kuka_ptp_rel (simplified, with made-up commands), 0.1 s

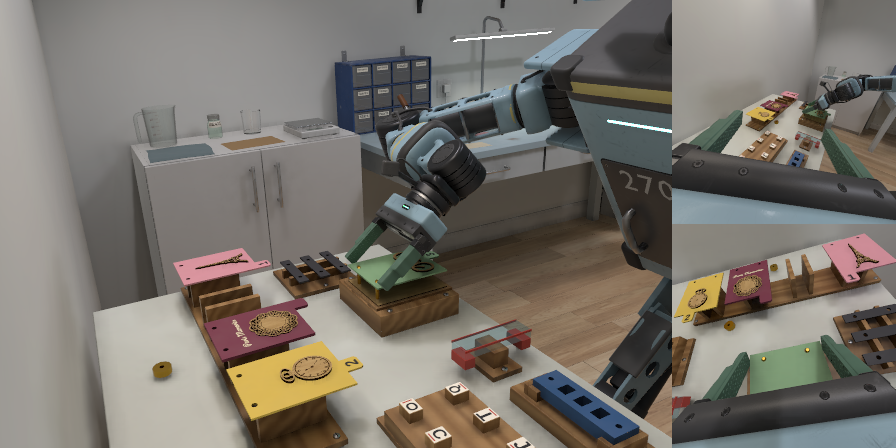R joints 97 51 -80 133 -157 84 81, 530 -194 82, 78 1 -63, 1 -100 0, 99. L joints 8 72 39 127 -41 45 -60, 433 292 285, 47 -87 -13, -88 -45 -17, 110. Torso joints 343. Base. Camera 890 516 451, -37 -86 -35, -91 42 -6

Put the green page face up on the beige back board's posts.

R: PTP_REL {A1 -0.23, A2 -0.02, A3 -0.08, A4 -0.28, A5 -0.28, A6 -0.30, A7 -0.02}
R: GRIP(88.7)
